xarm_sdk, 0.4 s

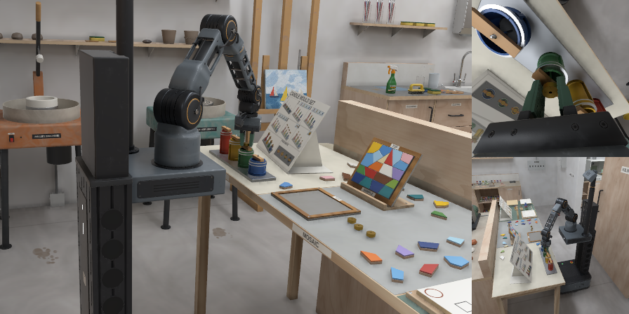R 435 271 958, 0 0 -100, -82 57 0, 23. Base. Camera -442 -1441 1426, 42 87 -27, 90 -42 5
arm.set_servo_cartesian([434.7, 271.5, 957.8, -179.9, -0.2, -124.8])
arm.set_gripper_position(209)
base.move(0.0, 0.0, 0.0)

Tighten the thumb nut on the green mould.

arm.set_servo_cartesian([434.5, 271.8, 958.7, -179.8, -0.2, -78.7])
arm.set_gripper_position(314)
base.move(-0.1, 0.0, 0.0)
